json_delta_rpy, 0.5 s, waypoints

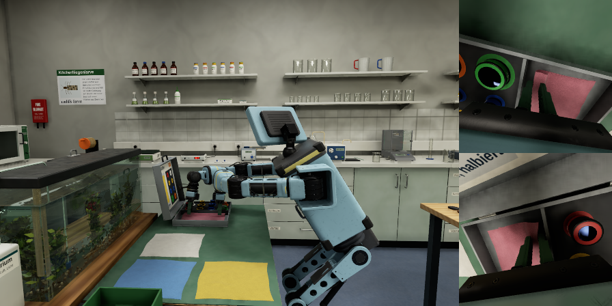R 699 -143 30, 11 22 -97, 2 -98 -22, 14. L 519 -144 32, 7 -4 -100, -3 100 -4, 14. Base. Camera 313 1511 579, 9 -99 -12, -100 -9 -1

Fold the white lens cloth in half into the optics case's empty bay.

{"right": {"position": {"x": 0.1, "y": -3.4, "z": 22.0}, "grip": 0.15}, "left": {"position": {"x": 0.0, "y": -3.5, "z": 20.4}, "rotation": {"roll": -1.6, "pitch": 0.0, "yaw": 0.0}, "grip": 0.14}, "base": {"forward": 0.0, "left": -0.1, "turn_left": 0.0}}
